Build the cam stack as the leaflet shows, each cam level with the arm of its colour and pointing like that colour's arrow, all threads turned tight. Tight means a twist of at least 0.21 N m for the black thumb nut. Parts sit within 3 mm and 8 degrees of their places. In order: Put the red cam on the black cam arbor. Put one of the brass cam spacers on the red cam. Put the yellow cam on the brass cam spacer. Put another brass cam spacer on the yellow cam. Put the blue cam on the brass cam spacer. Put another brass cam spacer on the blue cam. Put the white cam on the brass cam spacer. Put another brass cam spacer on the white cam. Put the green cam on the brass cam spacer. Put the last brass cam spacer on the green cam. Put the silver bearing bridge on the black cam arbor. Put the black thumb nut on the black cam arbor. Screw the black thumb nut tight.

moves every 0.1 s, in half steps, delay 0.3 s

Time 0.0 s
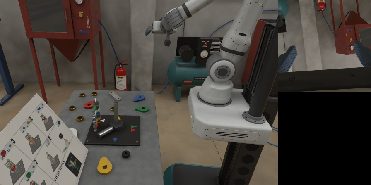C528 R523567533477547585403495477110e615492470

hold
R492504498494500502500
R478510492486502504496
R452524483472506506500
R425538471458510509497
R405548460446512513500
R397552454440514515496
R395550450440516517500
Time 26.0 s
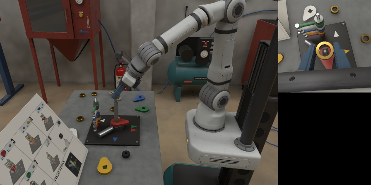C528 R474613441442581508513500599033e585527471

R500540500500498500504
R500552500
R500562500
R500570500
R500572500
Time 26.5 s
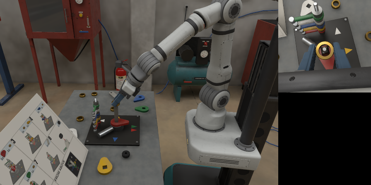C528 R474624442441581507513500599033e580527469

R500570498
R500554498
R502536498
hold
R500504500
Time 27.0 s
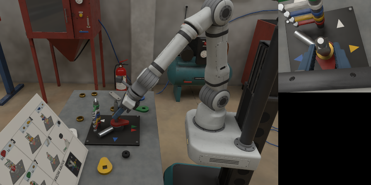C528 R474639442441581507513500599033e570529465

R500500500500500498500
hold
hold
hold
R500502500500500500514
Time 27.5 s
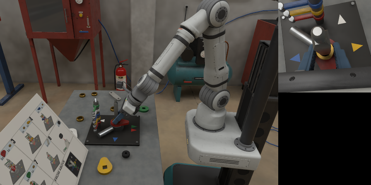C528 R474642442442581507513500599033e568530464

hold
hold
hold
hold
hold
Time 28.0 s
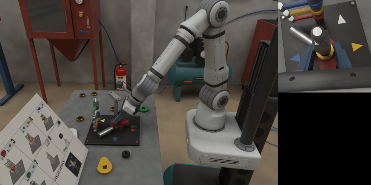C528 R474643442442581507513500599045e568530464

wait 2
R510492498
R522484494500500500503
R538474483500496500500
R543472469500492500510
R531478443500488500500
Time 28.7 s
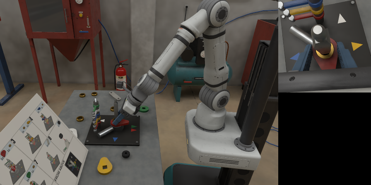C528 R476641441442581507513500599050e571529465

R511492422500484500511
R490508404500482500500
R480514394500478500512
R476518388500478500500
R476518388500476500512
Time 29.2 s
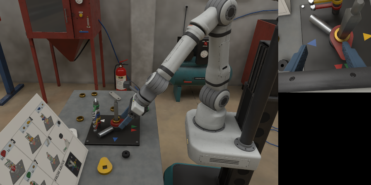C528 R481638426441581501502500600069e574528463

R474518390500478500500
R474518394498478500508
R470528407498482500500
R465538427498486500500
R469538453500490500500
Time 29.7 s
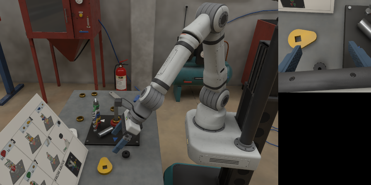C528 R474643396442581489481500598095e562534450

R476528478
R488514494
hold
R500500500
hold
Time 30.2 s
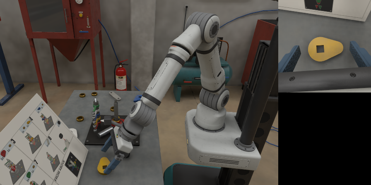C528 R469650388443581486476500597095e554540441

hold
R498512500500500500496
R496522500500500500492
R496526500
R496520500
hold
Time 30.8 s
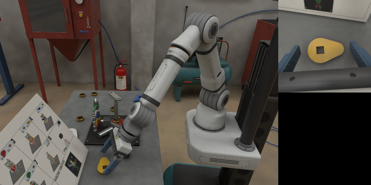C528 R468653388443581486476500597087e552540440

hold
hold
R500500500500500500487
hold
R500500500
hold
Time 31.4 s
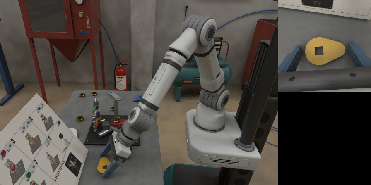C528 R468655388443581486476500597087e551542439

hold
hold
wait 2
R502484504
R502464508500502500500
R502432520500504500500
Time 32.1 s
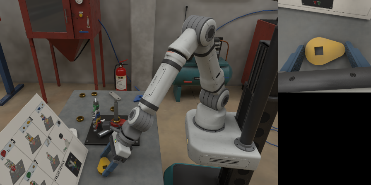C528 R468655388443581486476500597076e551542439

R503408532500506500500
R505394546500506500500
R507392558500508500500
R507400570500510500500
R507408582500512500500
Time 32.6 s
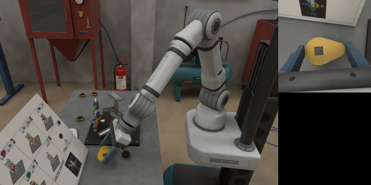C528 R468638394443581488479500598076e560535448

R508420594500514500500
R508432602502514500500
R512444610502514500500
R514458614502514500500
R516472616500514500500
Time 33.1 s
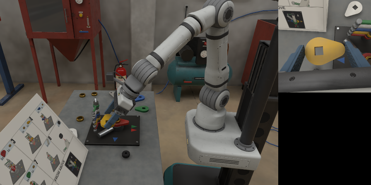C528 R470616414442581493489500599076e575528464

R514482608500512500500
R511490584500510500500
R507496556502506500500
R504502528502504500500
R502500510
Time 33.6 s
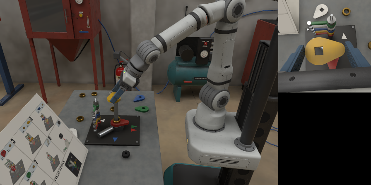C528 R473609441441581499499500600076e588526473

hold
hold
hold
R498512500
R498524500500500500490
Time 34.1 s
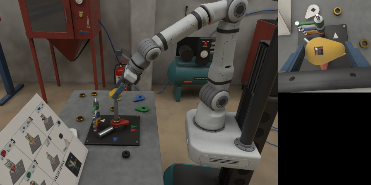C528 R474609444441581501501500600076e589526473

R498534500500500500490
R500536500500500500490
R502534498
R500532498
R500534500
R500540500
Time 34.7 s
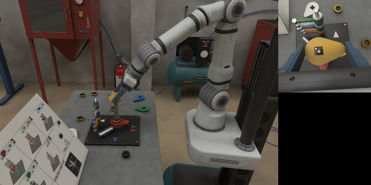C528 R473616444441581501501499600076e586527472

R500554500
R500564500
R500568500
R500566498
R500550498
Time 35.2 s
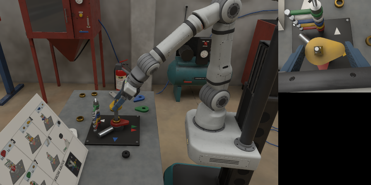C528 R473629444441581501501499600076e579527470

R500532498
R500512498498498500500
hold
hold
hold
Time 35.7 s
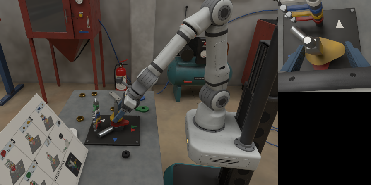C528 R474639444441581501501499600076e572528467

R500500500
hold
hold
hold
hold
hold
